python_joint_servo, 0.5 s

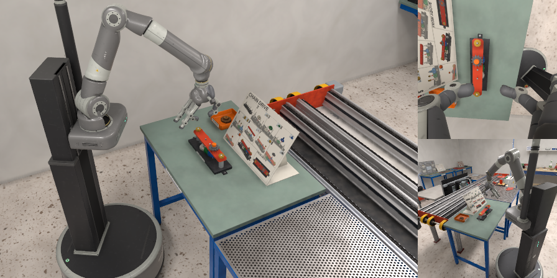R joints -47 20 -42 111 0 63 127, 540 95 270, 3 1 -100, -84 -54 -3, 48, tips 0 -37 158, 30 124 157, 0 35 160, -30 124 157. Torso joints 798. Base. Camera 704 -1501 1352, -7 80 -60, 100 9 0
arm.servo_j([-0.822, 0.345, -0.739, 1.933, -0.004, 1.104, 2.216])
arm.gripper.move(0.048)
arm.move_thumb(0.000, -0.037, 0.158)
arm.move_index(0.030, 0.124, 0.157)
arm.move_middle(0.000, 0.035, 0.160)
arm.move_ring(-0.030, 0.124, 0.157)
torso.move(0.798)
base.move(0.000, 0.000, 0.000)

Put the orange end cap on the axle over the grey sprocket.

finish()
